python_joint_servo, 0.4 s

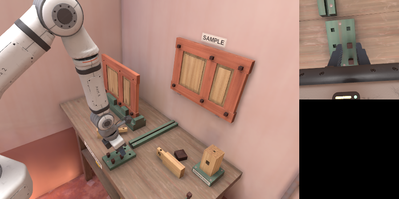R joints 34 47 126 -1 -11 1, 457 -262 853, 27 -18 -95, -55 -84 0, 30. Torso joints 608. Base. Camera -95 -546 1503, 82 24 -52, 31 -95 5
arm.servo_j([0.586, 0.812, 2.197, -0.019, -0.200, 0.016])
arm.gripper.move(0.030)
torso.move(0.608)
base.move(0.000, 0.000, 0.000)

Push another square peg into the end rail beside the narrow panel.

arm.servo_j([0.589, 0.841, 2.186, -0.034, -0.217, 0.020])
